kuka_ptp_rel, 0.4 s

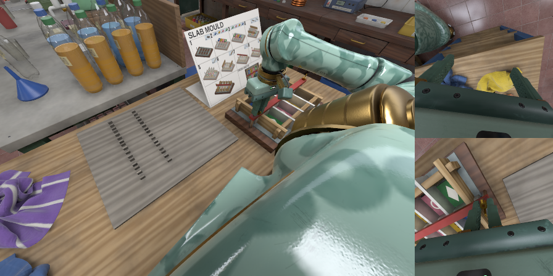R joints 132 115 -116 137 130 -129 -85, 264 -448 946, -1 -1 -100, 41 91 -1, 14. L joints 82 128 -72 117 135 -107 -10, 204 578 1012, 1 0 -100, 58 82 1, 110. Torso joints 285. Base. Head -48 54. Camera 136 -54 1310, 39 -44 -81, -74 -67 0

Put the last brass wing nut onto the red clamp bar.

R: PTP_REL {A1 0.44, A2 -1.13, A3 -2.14, A4 -1.20, A5 -2.14, A6 1.63, A7 -1.02}
R: GRIP(0.1)
